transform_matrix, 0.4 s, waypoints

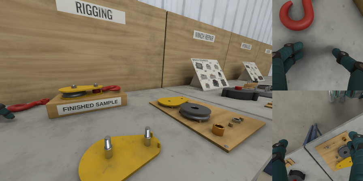R 306 -372 251, 0 0 -100, 0 100 0, 126, tips 0 -75 146, 12 74 147, -12 74 147. L 454 503 16, 46 -4 -89, -6 -100 1, 62, tips 0 40 145, 12 -39 147, -12 -39 146. Base. Head 4 14. Camera 201 7 175, 97 7 -24, 7 -100 0
right matrix: -1.000 0.000 0.002 0.306 0.000 1.000 0.002 -0.372 -0.002 0.002 -1.000 0.251; gripper: 0.126; thumb: 0.000 -0.075 0.146; index: 0.012 0.074 0.147; middle: -0.012 0.074 0.147
left matrix: 0.885 -0.061 0.462 0.454 -0.048 -0.998 -0.038 0.503 0.463 0.011 -0.886 0.016; gripper: 0.062; thumb: 0.000 0.040 0.145; index: 0.012 -0.039 0.147; middle: -0.012 -0.039 0.146
base: 0.000 0.000 0.000
head: 0.068 0.245

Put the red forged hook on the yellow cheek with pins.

right matrix: -1.000 0.000 0.001 0.306 0.000 1.000 0.001 -0.372 -0.001 0.001 -1.000 0.252
left matrix: 0.889 -0.003 0.457 0.421 0.003 -1.000 -0.013 0.529 0.457 0.013 -0.889 0.016; thumb: 0.000 0.041 0.146
base: 0.002 -0.001 -0.056
head: 0.067 0.245
